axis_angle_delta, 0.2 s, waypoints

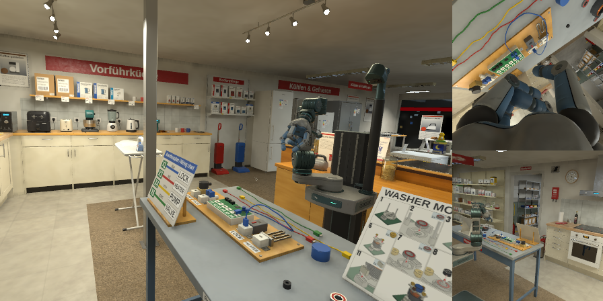R 530 42 322, 64 6 -76, 76 7 64, 0, tips 0 21 129, 27 0 157, 0 -19 96, -26 0 158. Base. Camera 1471 747 467, -62 -77 -15, -78 62 5

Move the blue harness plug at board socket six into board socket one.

position: 0.0 0.0 0.0; thumb: 0.0 0.7 -0.8; index: 0.0 0.0 0.0; middle: 0.0 -0.5 0.2; ring: 0.0 0.0 0.0
base: 0.6 0.0 -4.4
